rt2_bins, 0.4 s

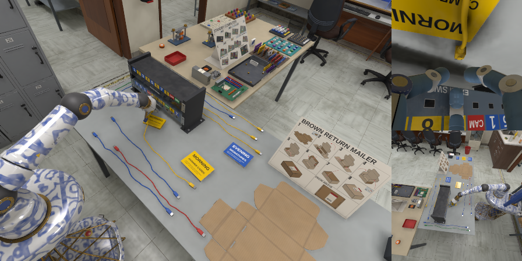R 664 465 55, 36 54 -76, -51 80 32, 22, tips 0 -19 146, 16 9 146, -17 9 147. Base. Camera 411 -432 944, 35 54 -77, 88 -46 8

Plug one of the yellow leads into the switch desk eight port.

0 128 130 125 125 133 126 216 128 128 128 128 128 128 128 128 128 128 128 128
